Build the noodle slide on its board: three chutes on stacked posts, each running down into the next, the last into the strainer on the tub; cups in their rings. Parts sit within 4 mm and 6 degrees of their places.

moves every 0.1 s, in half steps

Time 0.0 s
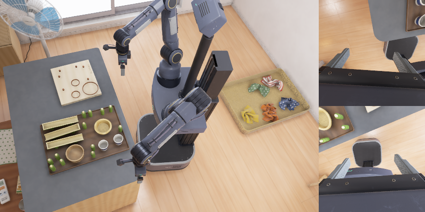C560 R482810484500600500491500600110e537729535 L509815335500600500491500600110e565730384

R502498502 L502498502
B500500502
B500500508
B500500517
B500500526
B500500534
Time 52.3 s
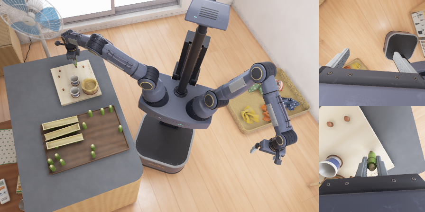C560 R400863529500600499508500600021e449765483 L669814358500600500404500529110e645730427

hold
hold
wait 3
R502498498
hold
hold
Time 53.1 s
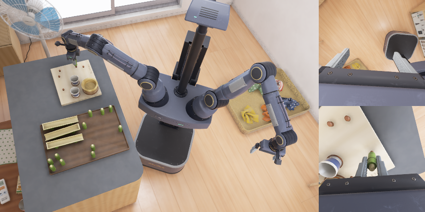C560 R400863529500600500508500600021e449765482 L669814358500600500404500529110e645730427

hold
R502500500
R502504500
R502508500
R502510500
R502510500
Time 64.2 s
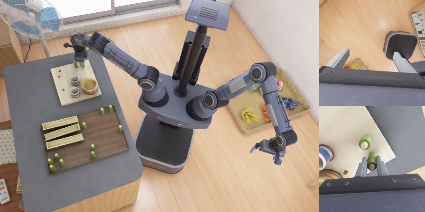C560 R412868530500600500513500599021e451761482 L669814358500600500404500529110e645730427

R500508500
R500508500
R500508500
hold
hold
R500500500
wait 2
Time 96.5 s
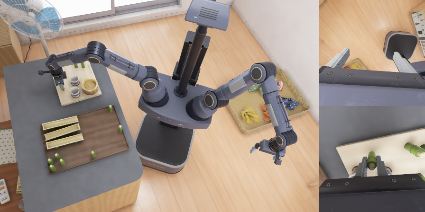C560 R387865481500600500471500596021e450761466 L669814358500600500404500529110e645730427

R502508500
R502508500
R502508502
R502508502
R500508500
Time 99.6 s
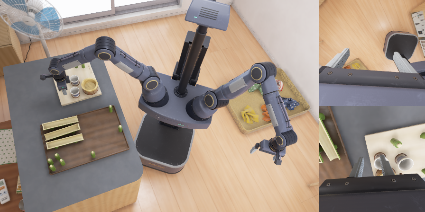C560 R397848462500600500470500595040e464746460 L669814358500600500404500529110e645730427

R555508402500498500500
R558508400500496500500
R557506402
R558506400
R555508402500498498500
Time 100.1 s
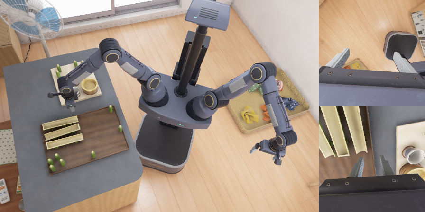C560 R413851433499600500468500595040e470742454 L669814357500600500404500529110e645730427

R555508402500496498500
R555506404
R555506402498498500500
R555508402498496500500
R555508402
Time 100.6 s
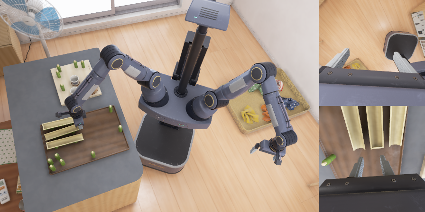C560 R427853407500600500465500594040e473742443 L669814357500600500404500529110e645730427

R557508402
R555506404500498500500
R555506402500496500500
R551506408
R545510420498498500500
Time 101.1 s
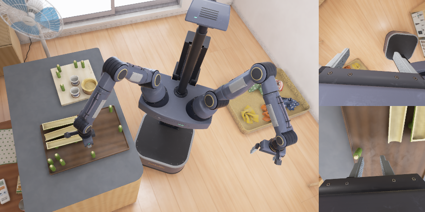C560 R442855381500600501463499593040e477746429 L669815357500600500404500529110e645730427

R532516443
R519518471
R508510490
hold
hold
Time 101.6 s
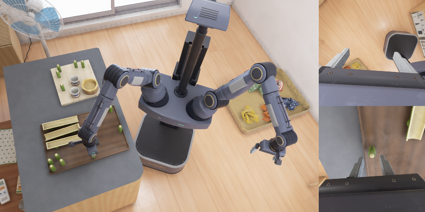C560 R447858373500600500463500593040e479749423 L669814358500600500404500529110e645730427

hold
hold
R498500502
hold
hold
R500498502
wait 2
R500514502
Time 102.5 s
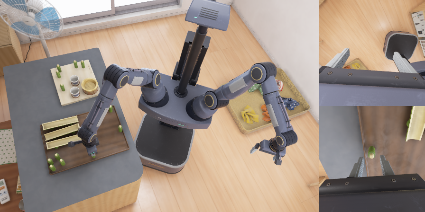C560 R446859373500600500463500593040e479749423 L669815357500600500404500529110e645730427

R500532502
R500544502
R502546502
R500542502
R500534502500498500460
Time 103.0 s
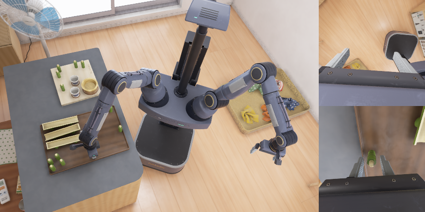C560 R446870373500600500463500593040e476754419 L669815357500600500404500529110e645730427

R500522502
R500512502
hold
hold
hold
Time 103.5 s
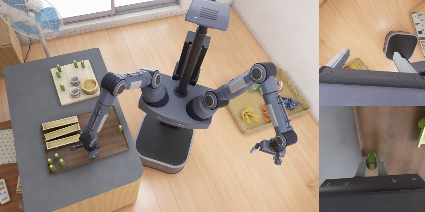C560 R446872373500600500462500592021e476756418 L669815357500600500404500529110e645730427

hold
hold
R500474502
R500450508500504500500
R495442538500512500500
R487454572500522500500
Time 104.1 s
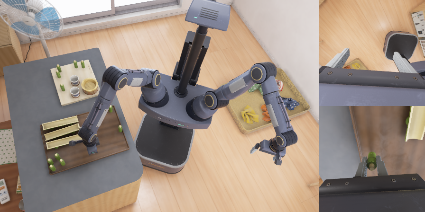C560 R445863378500600500467500595021e477751422 L669815357500600500404500529110e645730427

R483468593500532500500
R480482605500536500500
R480488607500536500500
R482488607500534498500
R482486607500536498500
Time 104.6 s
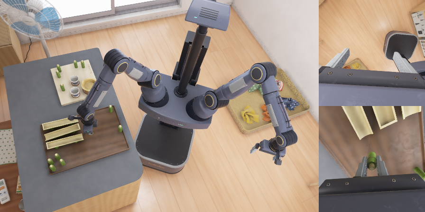C560 R441859402500600499496501600021e478741438 L669815358500600500404500529110e645730427

R480486609502536500500
R480486609502536500500
R482488611502536500500
R482488609500536500500
R480488609500536500500
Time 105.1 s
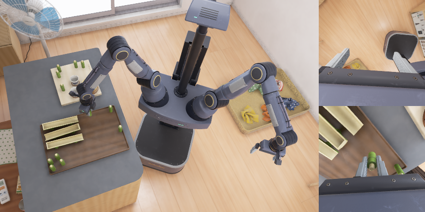C560 R435855433500600500532500595021e479736453 L669814357500600500404500529110e645730427

R480486609500536500500
R482486609500536500500
R480486611500536500500
R480488611502536500500
R480486609502536500500
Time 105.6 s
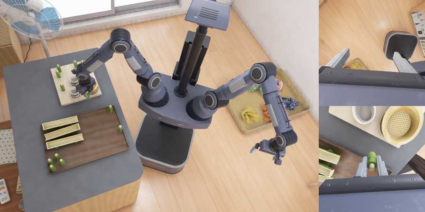C560 R430852462500600500561500579021e481734463 L669814358500600500404500529110e645730427

R482486607500536500500
R482488609500536500500
R480488607500536500500
R480488609502536500500
R482490605502534500500
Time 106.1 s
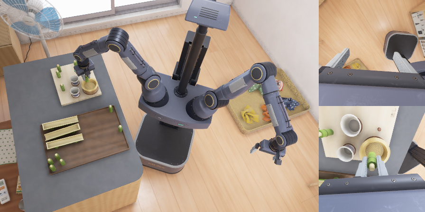C560 R425849491500600500584500555021e477736466 L669814358500600500404500529110e645730427

R485500596500532500500
R487516576500524500500
R490540548500516500500
R495558526
R500558510
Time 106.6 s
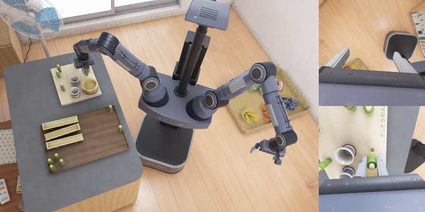C560 R423858505501600499591500541021e465745466 L669814358500600500404500529110e645730427

R502548502
R502528500
hold
R502498502500502500500
hold
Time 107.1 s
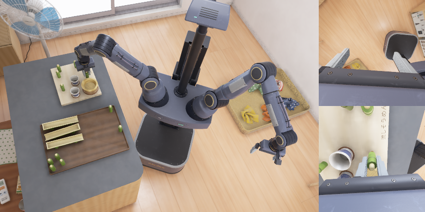C560 R423863505501600500592500540021e461748467 L669814358500600500404500529110e645730427

hold
R500498500
hold
R500500500
R502504500
R502508500
R502510502
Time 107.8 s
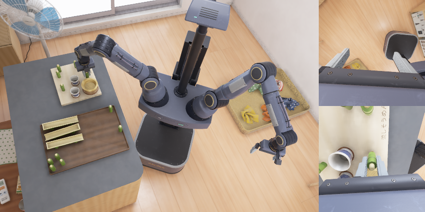C560 R423864505501600500592500540021e460749467 L669814358500600500404500529110e645730427

R500510502
R500510502
R500508500
R502508500
R502508500
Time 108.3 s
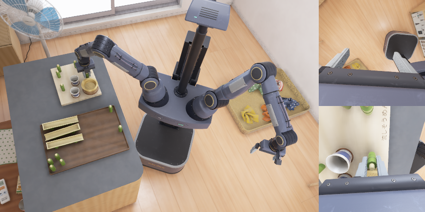C560 R423866505501600499592500540021e459750467 L669814358500600500404500529110e645730427

R500512500
R500512502502500502500
R500510502
R500506502
hold
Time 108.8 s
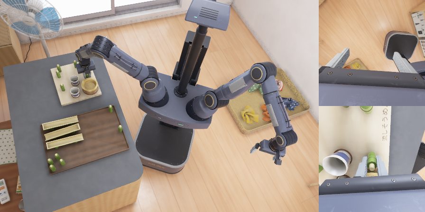C560 R423869505500600500592500540021e458751467 L669814358500600500404500529110e645730427

R498502502
hold
hold
R500500502500500500500
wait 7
R500500500500500500519
hold
hold
hold
hold
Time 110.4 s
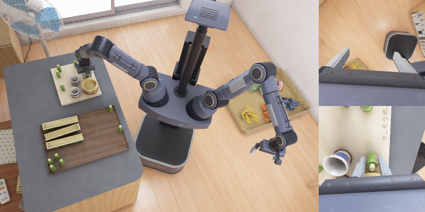C560 R423869505501600500592500540039e458751467 L669814358500600500404500529110e645730427

R502498502
R502492502
R500472502
R502448498
R508422488500494502500
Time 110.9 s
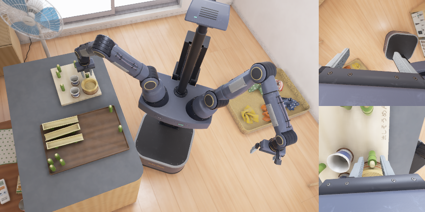C560 R423864505500600500592500540040e461748466 L669814358500600500404500529110e645730427

R521416473500488500500
R538442445500476500500
R551476422500468500500
R559496410500462500500
R559502412500462498500
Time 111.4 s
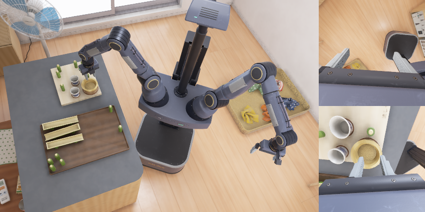C560 R433851489499600500580500560040e480734467 L669814358500600500404500529110e645730427

R561504410500462498500
R559504412500464500500
R561506408498462500500
R559506412498462500500
R559504412500462500500
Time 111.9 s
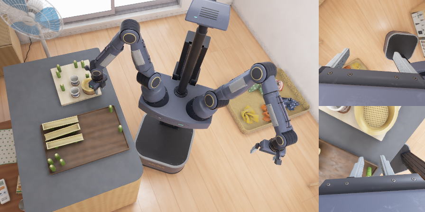C560 R449853465499600500555500584040e492729475 L669814358500600500404500529110e645730427

R559504412500464498500
R559504410500462498500
R559506410498462500500
R559506412498462500500
R559506414500464498500
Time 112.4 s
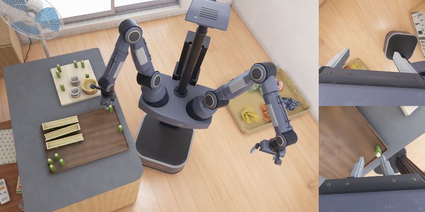C560 R464854442499600500523500597040e491729474 L669814358500600500404500529110e645730427

R559504412500464498500
R559504410498462500500
R557504416498464500500
R553508424498468498500
R538514443500476498500
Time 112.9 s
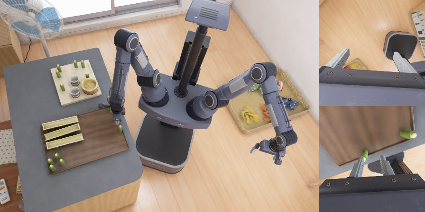C560 R479856419500600500490500600040e487731460 L669815357500600500404500529110e645730427

R521518469498486500500
R508512488498494500500
R502504498
R500500502
hold
R500504502
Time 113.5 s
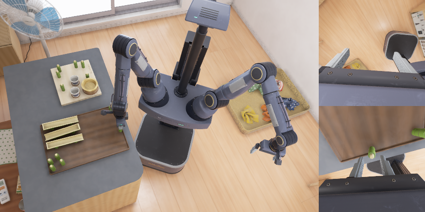C560 R482859415500600500484500599040e487732454 L669815357500600500404500529110e645730427

R500518502
R500536504
R500546504
R500546502
R500540502
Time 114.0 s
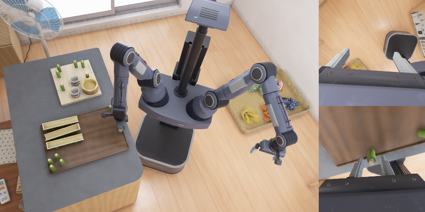C560 R482868415500600500484500599040e484736443 L669815357500600500404500529110e645730427

R500530502500500500460
R500518502
R500510502
hold
hold
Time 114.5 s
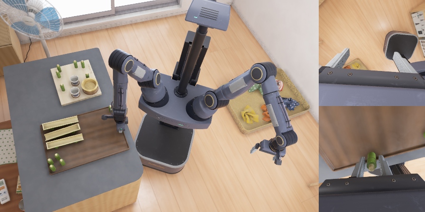C560 R482872415500600500484500599034e483739437 L669815357500600500404500529110e645730427

hold
hold
hold
R498472504
R494446508
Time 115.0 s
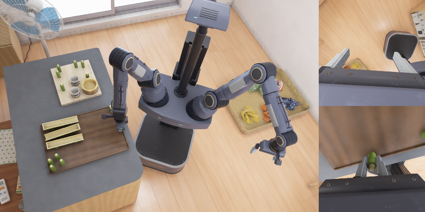C560 R482869415500600500484500599021e484738439 L669815357500600501404500529110e645730427

R483424525
R470422545500502500500
R454436566500504500500
R441462584500506500500
R437482590500506500500
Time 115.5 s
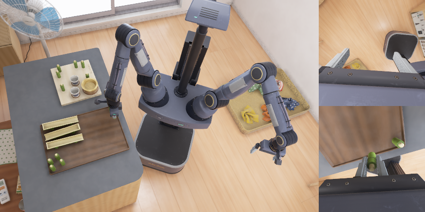C560 R471854430500600499487501599021e489730468 L669815358500600500404500529110e645730427

R435490594502506500500
R433492594502506500500
R433492594502506500500
R433494594502506502500
R431494596502506502500
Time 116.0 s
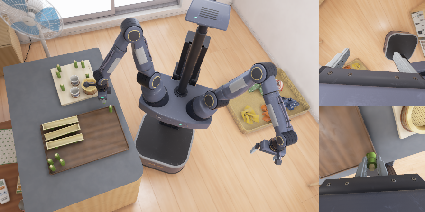C560 R454852455500600500493500600021e493729476 L669814358500600500404500529110e645730427

R433494594500506500500
R435494592500506500500
R433492594
R433492594502504502500
R435494592502506502500
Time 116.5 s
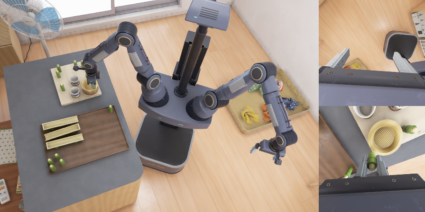C560 R436850479500600500498500600021e487731471 L669814358500600500404500529110e645730427

R433494594502506500500
R433492594500506500500
R433492594500506500500
R435492592
R437494592500504502500
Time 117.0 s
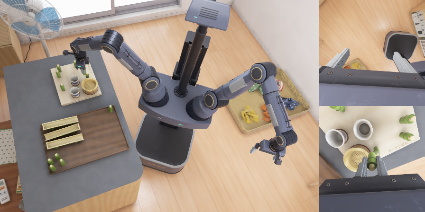C560 R419848503501600500502500600021e470740467 L669814358500600500404500529110e645730427

R437494592500506502500
R437492592500506500500
R437492590502506500500
R441494584502506502500
R458506561
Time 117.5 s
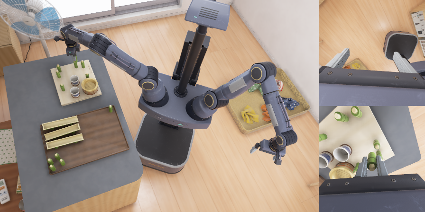C560 R402847526500600500508500600021e454756474 L669814358500600500404500529110e645730427

R475516539500502502500
R487514518
hold
hold
hold
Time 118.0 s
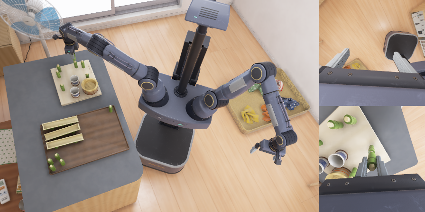C560 R400849529500600500508500600021e451761478 L669814358500600500404500529110e645730427

hold
hold
R502498498
R504498498
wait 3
R500502500
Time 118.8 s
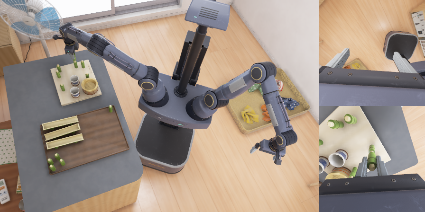C560 R400849529500600500508500600021e451760478 L669814358500600500404500529110e645730427

R502506500
R502508500
R502508500
R500508500
R502510500
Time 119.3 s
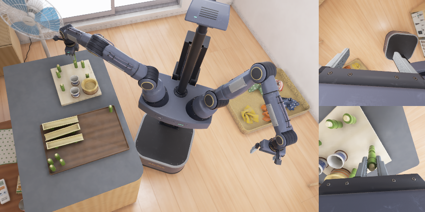C560 R400852529500600500508500600021e451761478 L669814358500600500404500529110e645730427

R502510500
R502508500
R500508500
R500510500
R502510500
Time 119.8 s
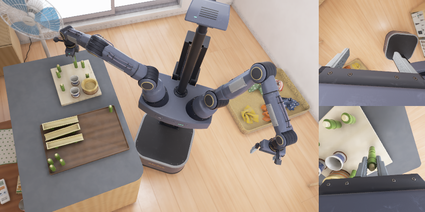C560 R400854529500600500508500600021e450763478 L669814358500600500404500529110e645730427

R502508502
R502506502
hold
hold
R500498500
hold
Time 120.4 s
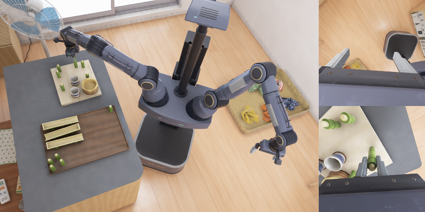C560 R400855529500600500508500600021e450763478 L669814358500600500404500529110e645730427

hold
hold
R502500500500500500519
hold
hold
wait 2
